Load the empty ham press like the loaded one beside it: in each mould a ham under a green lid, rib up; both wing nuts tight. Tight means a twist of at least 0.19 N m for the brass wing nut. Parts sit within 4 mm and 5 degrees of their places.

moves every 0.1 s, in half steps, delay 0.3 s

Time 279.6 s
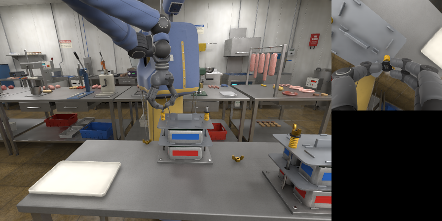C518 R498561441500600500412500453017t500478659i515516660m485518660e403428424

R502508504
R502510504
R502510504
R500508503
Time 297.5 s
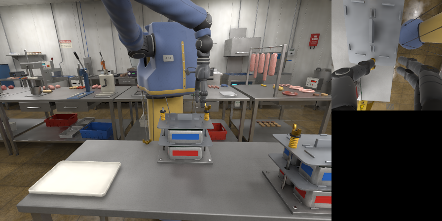C518 R548556453500600499505501600060t500456677i515538678m485538678e457432411

R494500441
R462500454t500497501
R444498478t500496501e431502499
R442498512t500496501e442496502
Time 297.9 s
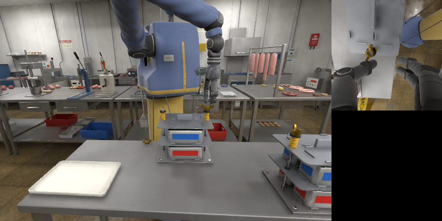C518 R558556448499600500505500600052t500463676i515539678m485538678e464433411

R453498540t500497500e463496503
R483498560e500498500
R514498565e533498499
R543498549e554500498
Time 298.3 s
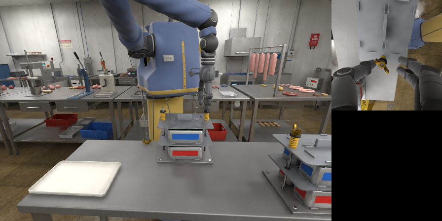C518 R548557442500600500505500600056t500460677i515539678m485538678e452434410

R559498524t500504499e558504498
R562498491t500505499e541506498
R550498462e515506496
R519498444
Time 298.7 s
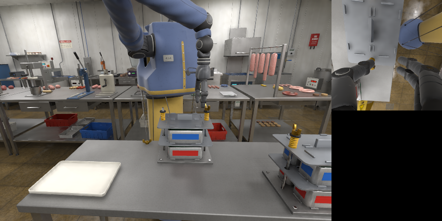C518 R548557453500600499505501600060t500456677i515539678m485538678e458432411

R487500440t500499501
R456500458t500498501
R442498484t500497501
R444498518t500496501
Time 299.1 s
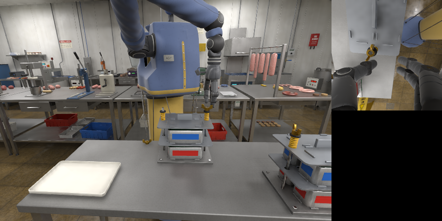C518 R557557445499600500505500600053t500463676i515539678m485538678e461433410

R458498546e470496503
R489498562e506494502
R518498563e537496500
R547498544e554498498
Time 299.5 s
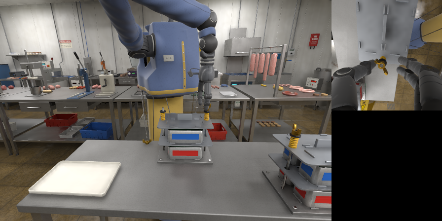C518 R547557442500600500505500600056t500460677i515539678m485538678e451434410

R561498518t500504499
R559498484
R544500458t500503499
R513500442
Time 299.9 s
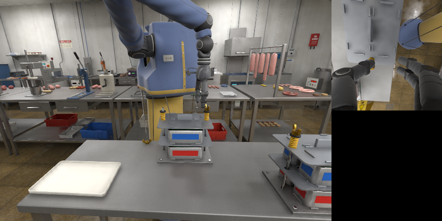C518 R550557454500600499505501600059t500457677i515539678m485538678e462432411

R483500443t500498500
R456498465e437502498
R444498491t500496501e437500501
R464496505e460500500
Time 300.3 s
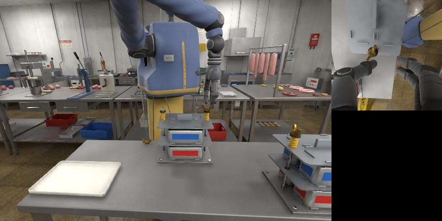C518 R557557445499600500505500600052t500463676i515539678m485538678e460434410

R488498506e484502498
Rt500499500
hold
R500498503
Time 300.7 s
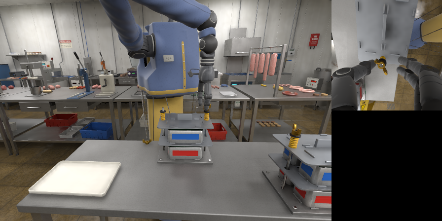C518 R548557442500600500505500600057t500459677i515539678m485538678e452433410

R497498508t500501500
R494498511
R493498512t500502500
R493496512
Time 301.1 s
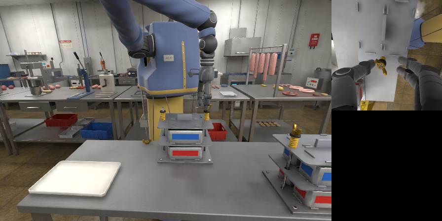C518 R548557442500600500505500600057t500458677i515539678m485538678e452433410

R495498514
R495498514502502501500t500503499
R494498515t500505499
R493498517
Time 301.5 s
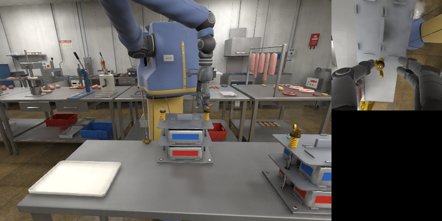C518 R547557443500600500505500600058t500458677i515539678m485538678e452433410

R494498518t500508499
R496498519t500509499
R497498520t500511498
R496498522t500513498
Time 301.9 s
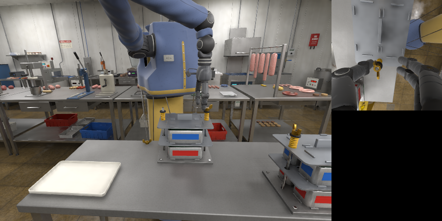C518 R546557445500600500505500600061t500454677i515539678m485538678e451433410

R498498523t500516498
R502498504500500500500t500519498
Rt500521497
Rt500520497
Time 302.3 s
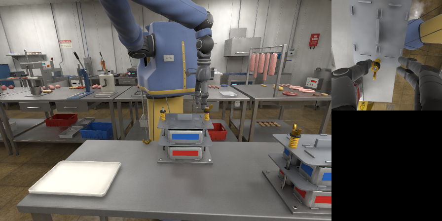C518 R546557447500600500505500600065t500451677i515539678m485538678e452433411

Rt500518496
Rt500519496
Rt500519496
Rt500519496
